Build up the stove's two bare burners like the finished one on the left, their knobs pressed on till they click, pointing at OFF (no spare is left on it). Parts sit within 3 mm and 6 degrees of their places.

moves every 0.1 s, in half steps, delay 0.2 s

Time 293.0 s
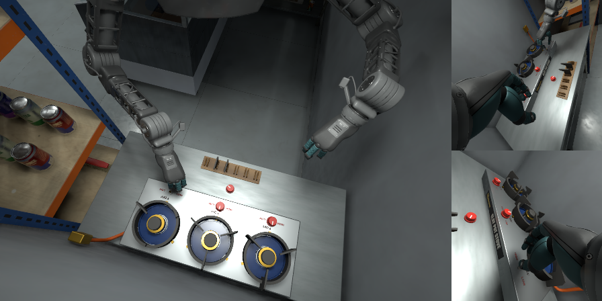C565 R466692308490598485555493417022t515528624i524566625m506565625r490540566e396648402 L573650322508600499581495559036t515478624i524428626m507428626r490460566e626613416

R575528556512452497500
R579530559512454497500
R579528557512456497500
R571524552510460499500
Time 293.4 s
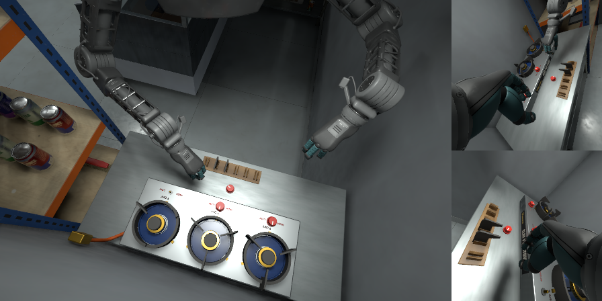C565 R481697320498600491582497443022t515528624i524566625m506565625r490540566e394645396 L573650322508600499581495559036t515478624i524428626m507428626r490460566e626613416

R559522546508468500500
R540516532506478500500
R525508519504486498500
R510504509502492500500
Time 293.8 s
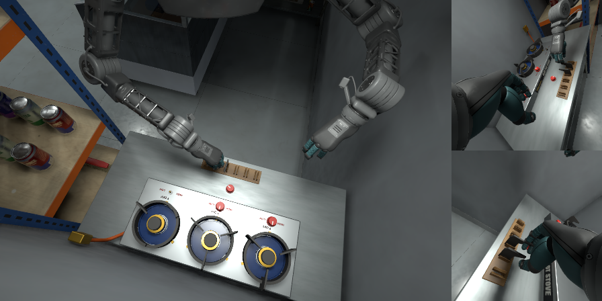C565 R497703332500600498595499469022t515528624i524566625m506565625r490540566e400646391 L574650322508600498581495559036t515478624i524428626m507428626r490460566e626613416

hold
hold
R500508500t500505500i500496500m500495500
R500518500
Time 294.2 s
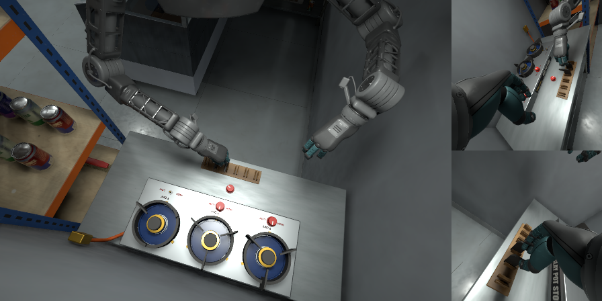C565 R500704335500600500597500476022t515528624i524566625m506565625r490540566e402646389 L573650322508600498581495559036t515478624i524428626m507428626r490460566e626613416

R500530502t500505500m500495500
R500536504500502498500t500504500i500496500m500495500
R498532504t500504500i500496500m500495500
R498524502t500504500i500496500m500495500
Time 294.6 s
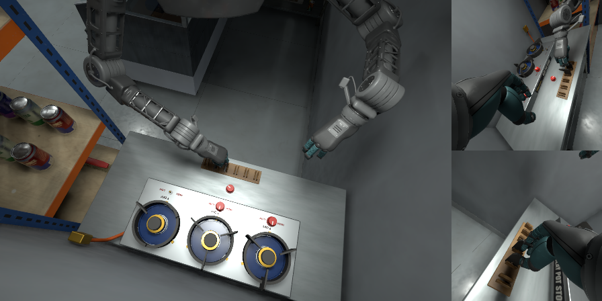C565 R500707335500600500597500476013t515533624i524562625m506560625r490540566e403647390 L573650322508600499581495559036t515478624i524428626m507428626r490460566e626613416

R498512500t499504500i500496500m500494500
R500504500t499504500i500496500m500495500
Rt500499500i500496500m500500499
Ri500496500
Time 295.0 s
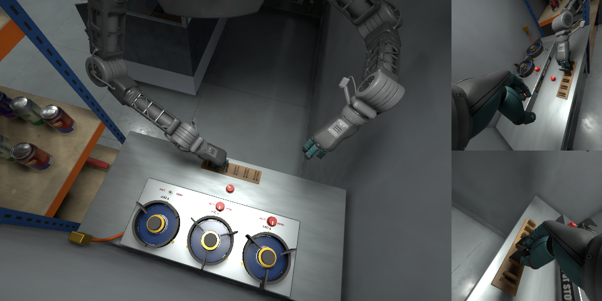C565 R500713335501600500597499475004t515537624i524558625m506555626r490540566e404648391 L574650322508600498581495559036t515478624i524428626m507428626r490460566e626613416

hold
Rt501518494i498495497m500491496r500500499
Rt504533485i497489494m499484492r500500497
Rt506542477i496483491m498479489
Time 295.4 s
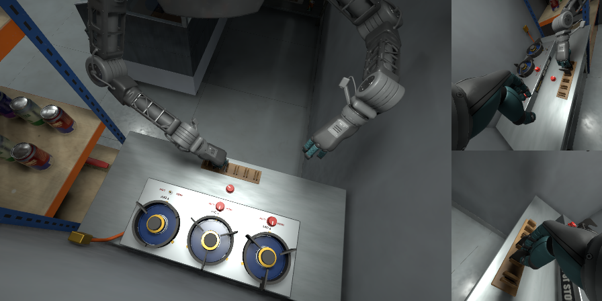C565 R500713335501600500597499475004t515535625i524554625m506555625r490540566e404648391 L573650322508600498581495559036t515478624i524428626m507428626r490460566e626613416

Rt505539478i496482491r500500497
Ri497481491m498480488r500500497
R500498500
R500494500r500500497
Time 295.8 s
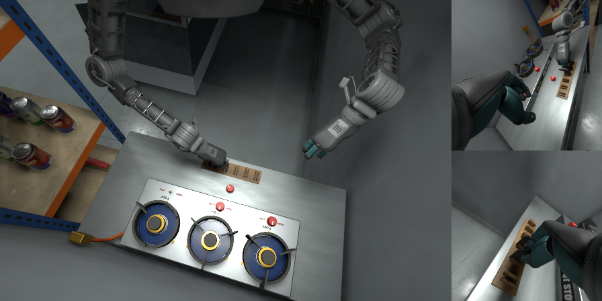C565 R500713335501600500597499475000t515540624i518553624m506553625r490540563e404648391 L573650322508600499581495559036t515478624i524428626m507428626r490460566e626613416

R500486500
R496472504500508502500t504538478i497483491r500501497
R492460508500516502500
R485448517500526500500
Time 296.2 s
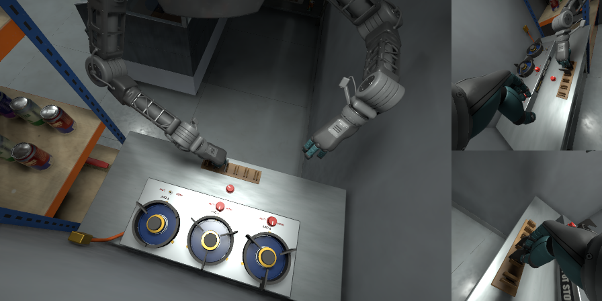C565 R500712335501600500597499475000t516539624i523553625m506553625r490541559e404647391 L574650322508600499581495559036t515478624i524428626m507428626r490460566e626613416

R481438523500536500500t504538478i501480490r500501498
R476434531500546500500
R474432537500554500500t502537478r500501499
R472432538500558500500t501538478i498482491
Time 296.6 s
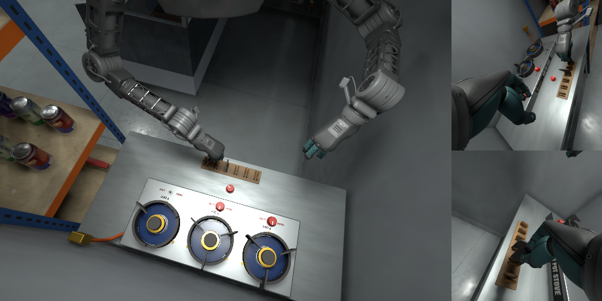C565 R497701338500600500590500457000t516540624i518554624m506551624r490542557e399648397 L573650322508600498581495559036t515478624i524428626m507428626r490460566e626613416

R472432534500558500500
R474440531500552502500
R478452527500542502500
R485468519500528500500i499481490
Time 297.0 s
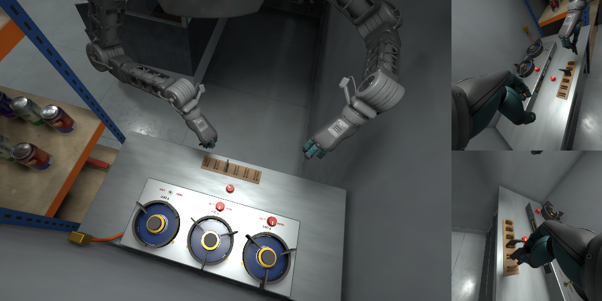C565 R491686346501600500565499424000t517540624i521554625m506551625r490543556e398651413 L573650322508600499581495559036t515478624i524428626m507428626r490460566e626613416

R491480512500518500500
R498490504t500537479i498481491
Ri497484493m498481487
Rt500538478i496486494m498480487
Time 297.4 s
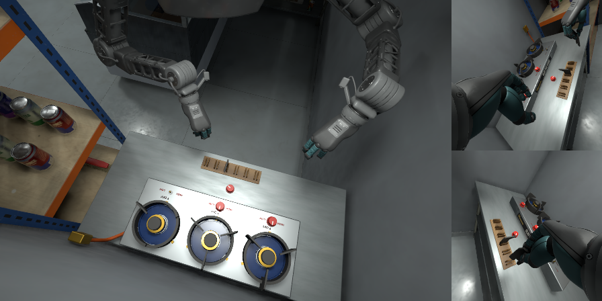C565 R487678351500600500546499411000t517539624i523554624m506552625r490543556e401653420 L573650322508600499581495559036t515478624i524428626m507428626r490460566e626613416

R500500500i494489495
Rt504538478i493492496m498477485
R500508500i495489495e500508498 L500510500e500510500
R500524500t504537479i496485493m498478486e500524498 L500526500e500524500
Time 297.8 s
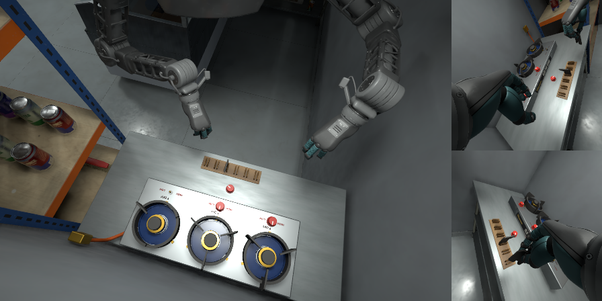C565 R487678351500600500545500411000t513539624i526552624m506554625r490543556e401653420 L573650322508600498581495559036t515478624i524428626m507428626r490460566e626613416

R500540500e500538500 L500540500e500538500
R500550500e500542502 L500548500e500544502
R500550500e500542502 L500550500e500544502
R500546500t504537479i494487494m498477485e500542500 L500548500e500544502
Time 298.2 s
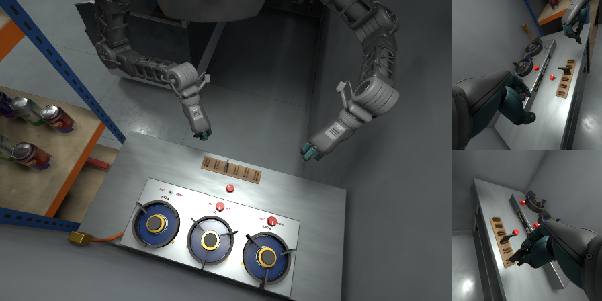C565 R487683351500600500545500411000t514540624i526553625m506554625r490543556e401657420 L574655322508600499581495559036t515478624i524428626m507428626r490460566e626618416

R500542500500502500500e500542500 L500542500e500542500
R500538500i495486493e500542498 L500536500e500540500
R500528500500500500500t505536480i496483492e502542496 L500528500e502538498
R500512500e502528496 L500514500e500524498
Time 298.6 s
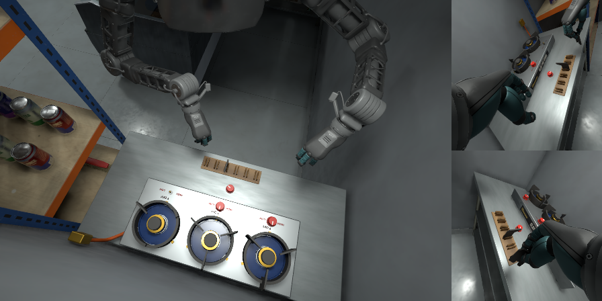C565 R487694351500600500545500411000t514540624i524554625m506553625r490543556e401666421 L574666322508600499581495559036t515478624i524428626m507428626r490460566e626627416

hold
Ri498481491
hold
hold
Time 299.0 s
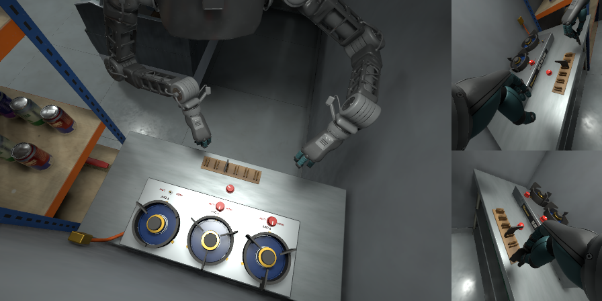C565 R487697351500600500545500411000t515540624i521555625m505552625r490543556e401672420 L573669322508600498581495559036t515478624i524428626m507428626r490460566e626633416

R500494500t502537479i500479489m499481487
R498488498
R497478488
R494472474500502500500t501537479i497483492
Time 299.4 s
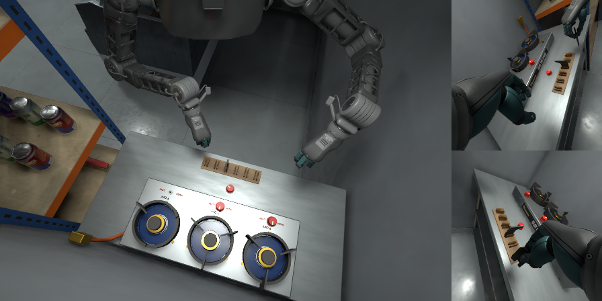C565 R487697351500600500545500411000t516540624i519555625m505550624r490543556e401672420 L574669322508600498581495559036t515478624i524428626m507428626r490460566e626633416

R487468453500504500500
R482472435502506500500
R477476419502506500500t500537479i500479490
R473480406500506500500
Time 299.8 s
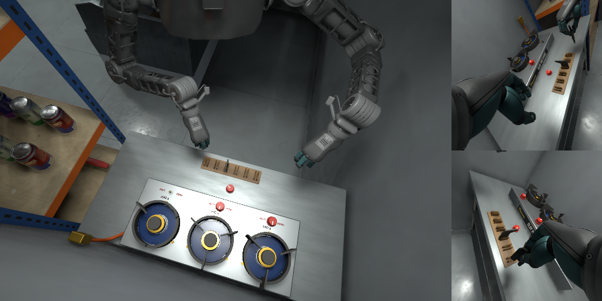C565 R485691345500600500543500410000t516540624i519555625m506551624r490543556e403673415 L574670322508600499581495559036t515478624i524428626m507428626r490460566e626633416

R472482402500508500500
R472482402500508500500i498482491
R472482402500508500500t499537479i498484492
R472482402500508500500
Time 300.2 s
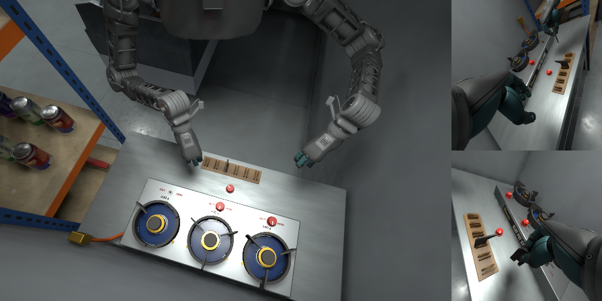C565 R480687326500600501539501408000t516539624i522554625m506551624r490543556e406672403 L573670322508600498581495559036t515478624i524428626m507428626r490460566e626633416

R472482404500508500500i496487494
R472482404498508500500i494493497m498478485
R472482404498508500500
R474484404500506500500t503537479i496488494
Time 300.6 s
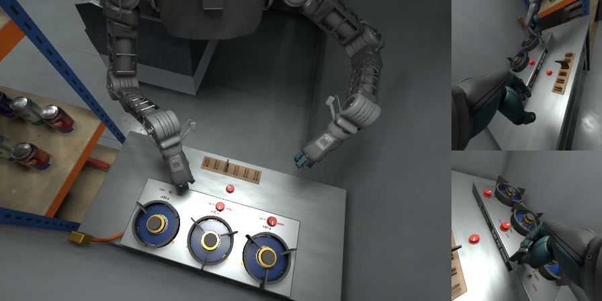C565 R474683304500600502533502406000t513539624i527551624m506553625r490543556e410668390 L574670322508600498581495559036t515478624i524428626m507428626r490460566e626633416

R477492417500506500500t503537480i496485493
R480500431500506500500
R487510453
R492514471498502500500i498483492
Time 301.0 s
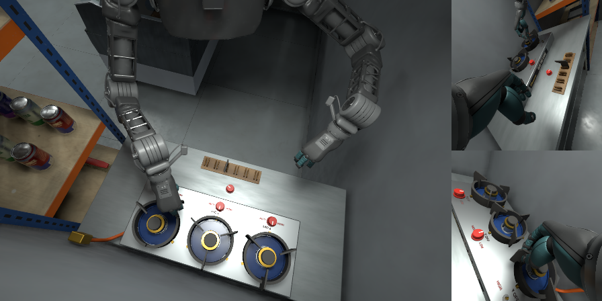C565 R468680284500600502528502404000t513539624i523554625m506553625r490543556e413663377 L573669322508600498581495559036t515478624i524428626m507428626r490460566e626633416

R497516486
R498512496
R500506500i497486494
hold
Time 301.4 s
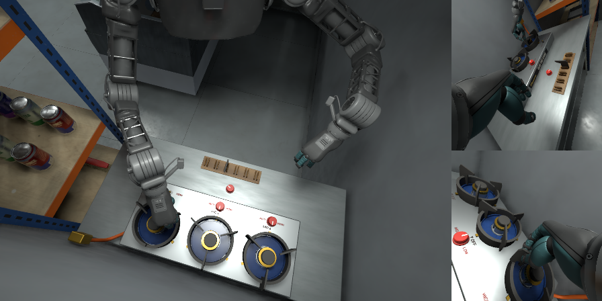C565 R466683277500600501526501404000t514539624i524553625m506552625r490543556e415661374 L574670322508600498581495559036t515478624i524428626m507428626r490460566e626633416

Rt503537479i496488494
hold
R500500500
R502504500494502498500i497486493
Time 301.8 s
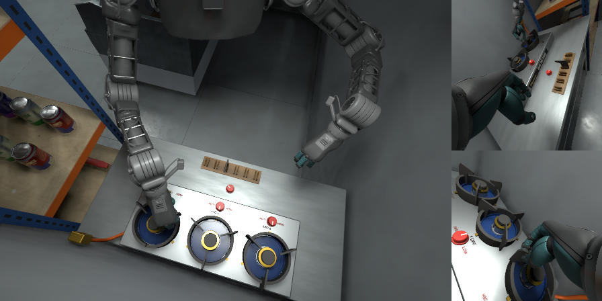C565 R466683277500600501526501404000t514539624i525553625m506552625r490543556e415661374 L574670322508600499581495559036t515478624i524428626m507428626r490460566e626633416

R504506498490502493500
R502508500
R500510500496500498500i496488495
R500510498
